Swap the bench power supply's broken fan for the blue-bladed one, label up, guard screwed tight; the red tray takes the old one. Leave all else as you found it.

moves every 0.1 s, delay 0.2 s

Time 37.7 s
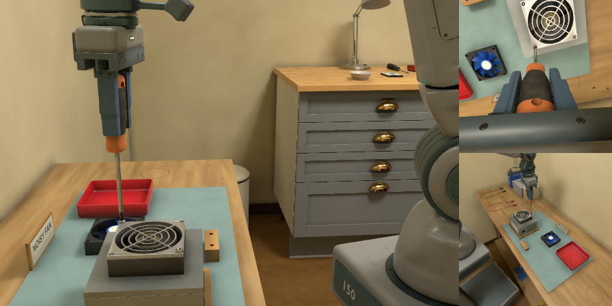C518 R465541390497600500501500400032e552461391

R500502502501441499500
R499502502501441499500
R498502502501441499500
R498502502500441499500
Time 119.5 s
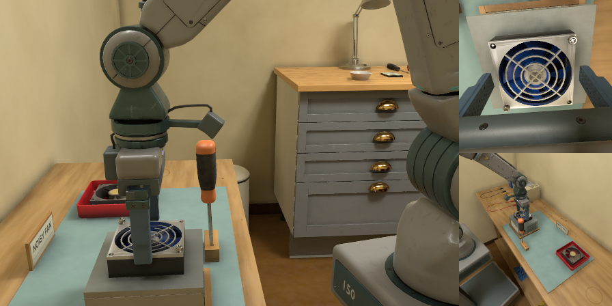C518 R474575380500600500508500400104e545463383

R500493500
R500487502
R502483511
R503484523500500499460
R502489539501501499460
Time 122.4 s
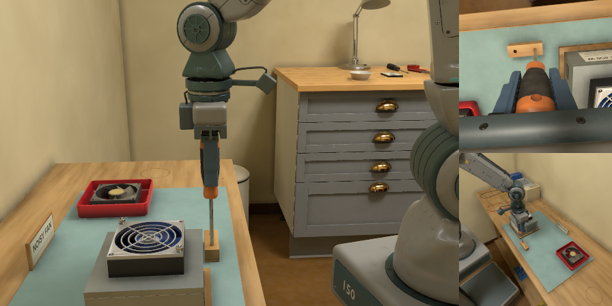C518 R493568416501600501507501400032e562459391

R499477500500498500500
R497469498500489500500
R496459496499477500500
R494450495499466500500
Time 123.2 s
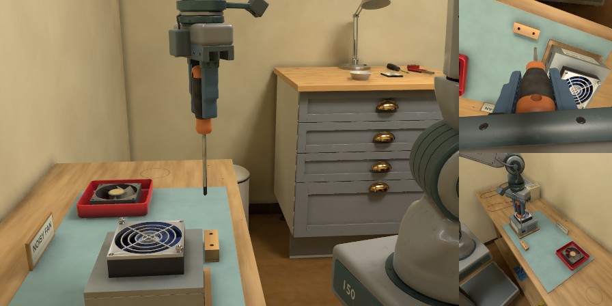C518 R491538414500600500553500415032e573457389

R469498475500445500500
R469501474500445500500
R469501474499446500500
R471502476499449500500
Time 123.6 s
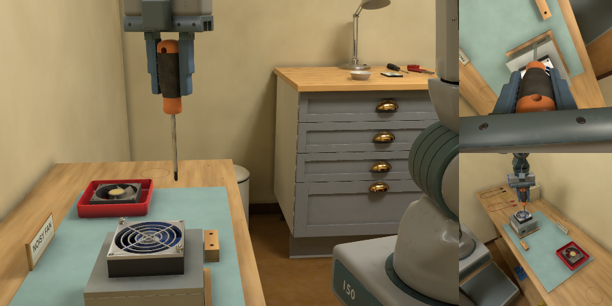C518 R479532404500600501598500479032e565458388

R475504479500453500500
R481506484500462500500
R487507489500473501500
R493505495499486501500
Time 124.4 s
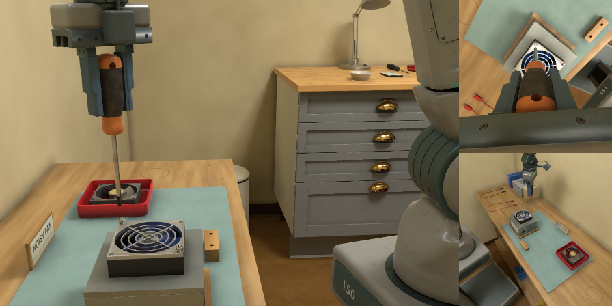C518 R463535390500600500568500573032e550461387

R500502501
R501505501
R501506500
R501505500
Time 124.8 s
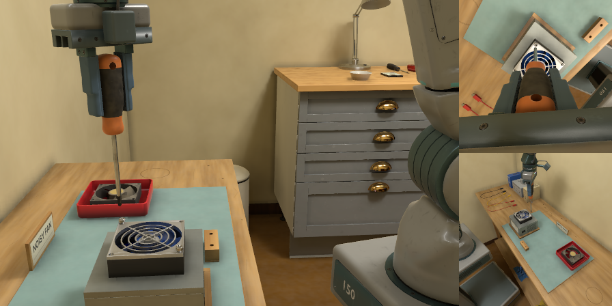C518 R463535390500600500568500574032e550461387

R500505500
R500506501
R500506501
R500505500
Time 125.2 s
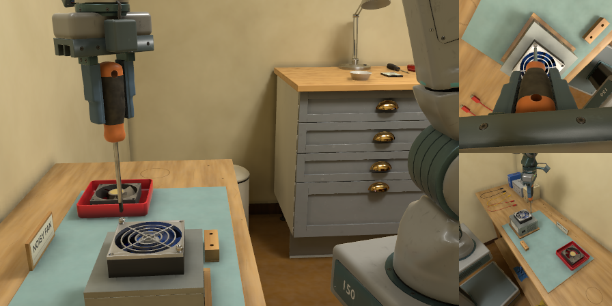C518 R464538390500600500568500573032e550461387

R500505500
R500505500
R501505500
R500500500
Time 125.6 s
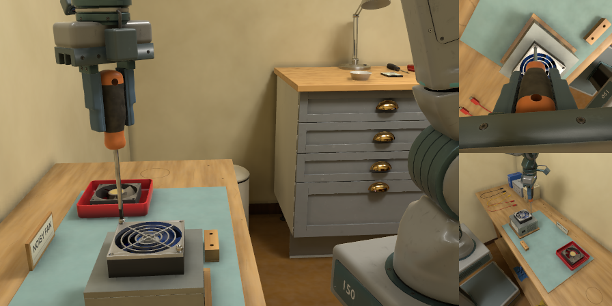C518 R463540390500600500568500573032e550462387

hold
hold
hold
hold
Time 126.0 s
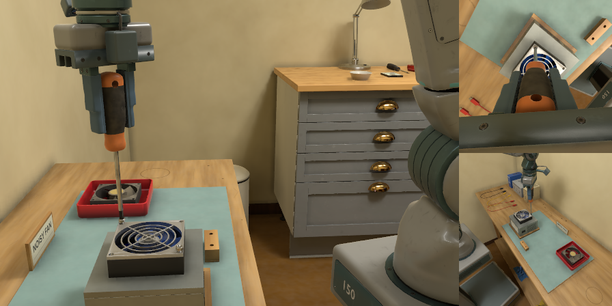C518 R463540390500600500568500573032e549462387

hold
R501501500500525500500
R501502500501549500500
R501502500501557500500
R501502500500558499500
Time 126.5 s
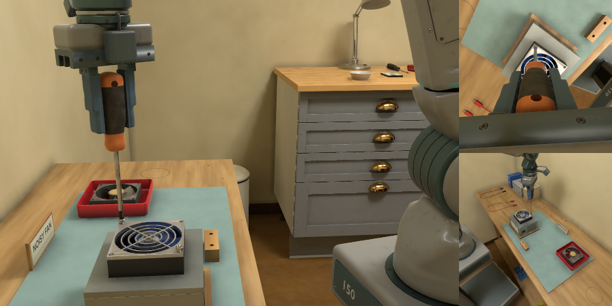C518 R463540390500600500571500570032e550462387

R501502501500558500500
R501502500500558500500
R501502500500558499500
R501502499500558499500
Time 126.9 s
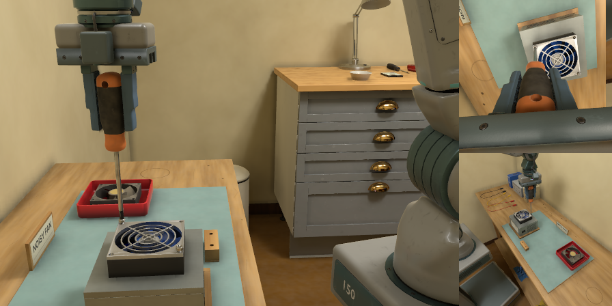C518 R464541390500600500600500493032e550461385

R501502499500558499500
R501502499500558499500
R501502499500558499500
R501502499500558499500
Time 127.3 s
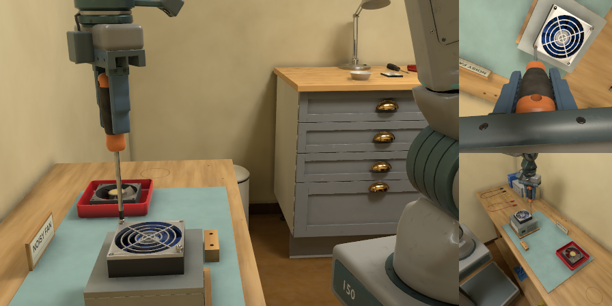C518 R464541390500600500550500413032e550461384

R501502499500558499500
R500502499500558499500
R500502499500558499500
R500502499500559499500
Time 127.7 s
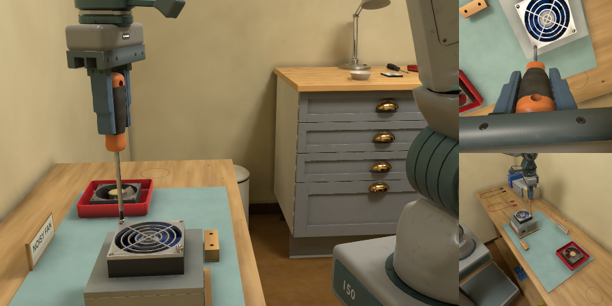C518 R464541390500600500466500406032e550461382

R500502499500559500500
R500502499500558500500
R499502500500558500500
R499502500500558499500
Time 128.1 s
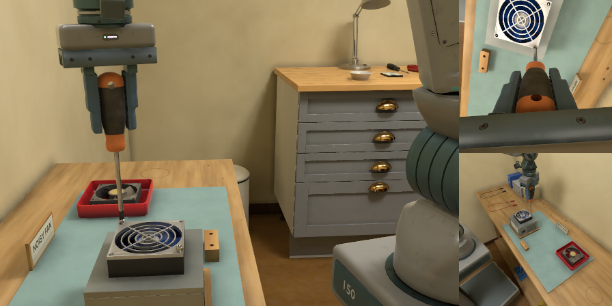C518 R464541390500600500406500466032e550462381

R499502500500558500500e497502491
R500502500500554500500
R500502500500534500500
hold
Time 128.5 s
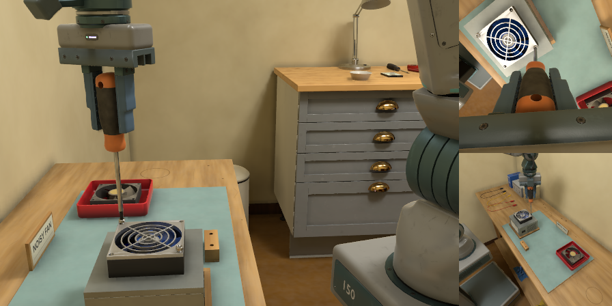C518 R463541390500600500413500549032e549462378

R500502500500502500500
hold
hold
R499498500
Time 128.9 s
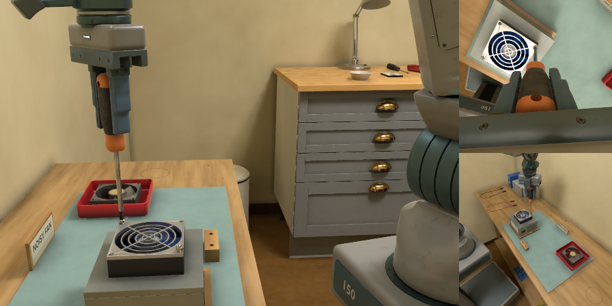C518 R463541390500600500432500573032e549462377

R499495500500496499500
R500495500500476500500
R501498499500454500500
R501499500500444500500
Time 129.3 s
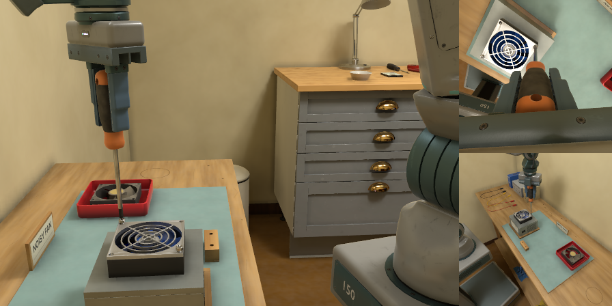C518 R463540390500600500430500572032e549462377

R501500500499443500500
R501500500499443499500
R501499500500442500500
R501499500500442500500
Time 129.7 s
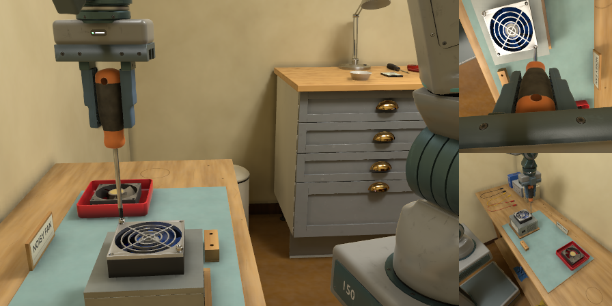C518 R464539390500600500400500504032e550462379

R501499501500443500500
R500500501500443500500
R500500501500442500500
R501500501500442499500
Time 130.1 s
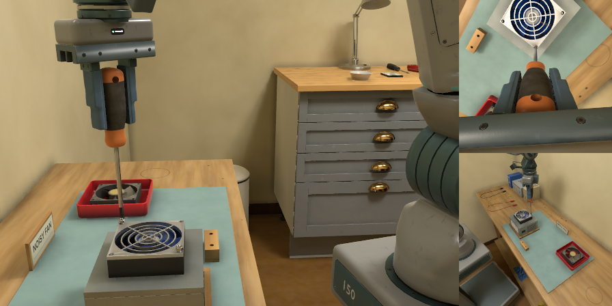C518 R464539390500600500441500419032e550462381

R501500501500442499500
R500500500499442500500
R500500500499443500500
R500500501500443500500
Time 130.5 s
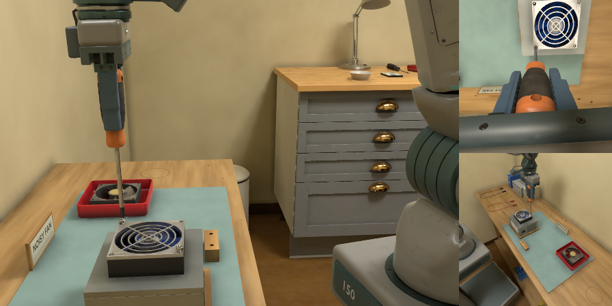C518 R464539390501600501524500403032e550462383

R499500501500442500500
R499499501500442500500
R499499500500442500500
R499500499500442500500
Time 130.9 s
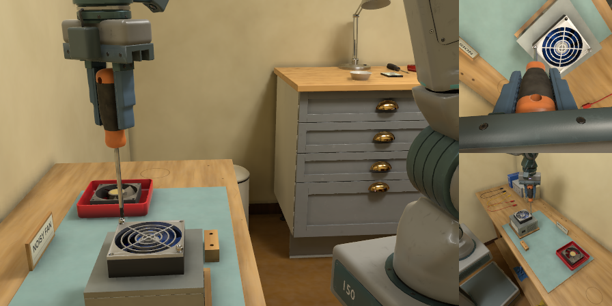C518 R464539391501600500589500455032e550462385

R499500500500442500500
R500500500500443500500
R500500500499447500500
R500503500499466500500
